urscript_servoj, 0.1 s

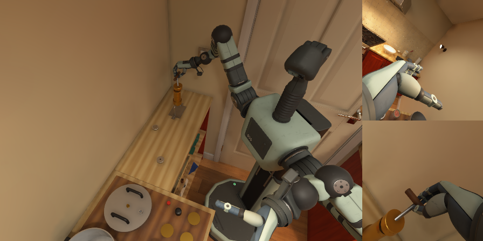R joints 163 28 -96 121 -71 10 -46, 276 -598 308, 37 -19 -91, 81 -42 42, 10, tips 13 24 105, 18 48 106, 3 46 106, -11 43 102. L joints 157 65 78 119 75 30 56, 501 310 631, 90 -44 1, -44 -90 4, 81, tips 13 10 103, 18 -89 104, 3 -89 105, -11 -90 102. Torso joints 824. Base. Camera 610 388 1078, -23 -62 -75, -94 35 0
servoj([2.8511, 0.4971, -1.6696, 2.1047, -1.2316, 0.1822, -0.8061]) # right
rq_move(223) # right
set_thumb([0.013, 0.024, 0.105]) # right
set_index([0.018, 0.048, 0.106]) # right
set_middle([0.003, 0.046, 0.106]) # right
set_ring([-0.011, 0.043, 0.102]) # right
servoj([2.7333, 1.1426, 1.3679, 2.0743, 1.3020, 0.5199, 0.9781]) # left
rq_move(0) # left
set_thumb([0.013, 0.010, 0.103]) # left
set_index([0.018, -0.089, 0.104]) # left
set_middle([0.003, -0.089, 0.105]) # left
set_ring([-0.011, -0.090, 0.102]) # left
set_torso([0.824])
set_base([0.000, 0.000, 0.0000])

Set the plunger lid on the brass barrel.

servoj([2.8664, 0.5222, -1.6711, 2.0967, -1.2415, 0.1851, -0.8117]) # right
rq_move(255) # right
set_thumb([0.013, 0.038, 0.101]) # right
set_index([0.017, 0.039, 0.102]) # right
set_middle([0.003, 0.044, 0.104]) # right
set_ring([-0.010, 0.040, 0.101]) # right
servoj([2.7341, 1.1422, 1.3683, 2.0752, 1.3033, 0.5195, 0.9793]) # left
set_base([0.000, 0.000, 0.0002])
